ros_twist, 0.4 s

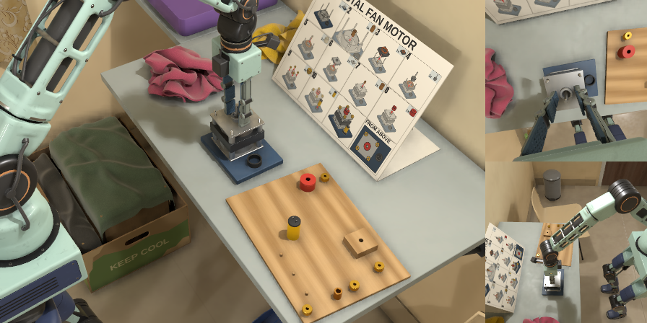R 568 108 116, 0 0 -100, 1 -100 0, 40. Base. Camera -60 -761 1092, 41 55 -73, 80 -59 0

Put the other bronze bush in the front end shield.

twist: {linear: {x: -0.009, y: -0.056, z: 0.116}, angular: {x: 0.00, y: 0.00, z: 0.00}}
gripper: {position: 0.040}
cmd_vel: {linear: {x: 0.000, y: 0.000}, angular: {z: 0.000}}
